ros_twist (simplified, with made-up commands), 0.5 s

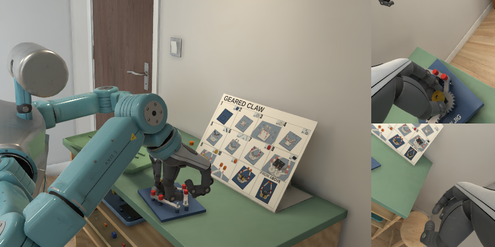R 490 -392 208, 0 0 -100, 99 15 0, 8, tips 18 30 107, 18 63 108, 6 43 74. L 531 5 58, 0 0 -100, -9 100 0, 15, tips 15 -29 124, 25 -60 126, 6 -59 125. Base. Camera 272 -1008 574, 30 90 -30, 95 -30 5

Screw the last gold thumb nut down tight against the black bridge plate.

right_twist: {linear: {x: 0.000, y: 0.000, z: 0.000}, angular: {x: 0.00, y: 0.00, z: 0.00}}
right_gripper: {position: 0.008}
right_thumb: {thumb_x: 0.000, thumb_y: 0.000, thumb_z: 0.000}
right_index: {index_x: 0.000, index_y: 0.000, index_z: 0.000}
right_middle: {middle_x: 0.000, middle_y: 0.000, middle_z: 0.000}
left_twist: {linear: {x: 0.001, y: -0.001, z: 0.000}, angular: {x: 0.00, y: 0.00, z: -1.72}}
left_gripper: {position: 0.000}
left_thumb: {thumb_x: 0.000, thumb_y: -0.002, thumb_z: 0.000}
left_index: {index_x: 0.000, index_y: 0.000, index_z: 0.000}
left_middle: {middle_x: 0.000, middle_y: 0.000, middle_z: 0.000}
cmd_vel: {linear: {x: 0.000, y: 0.000}, angular: {z: 0.000}}
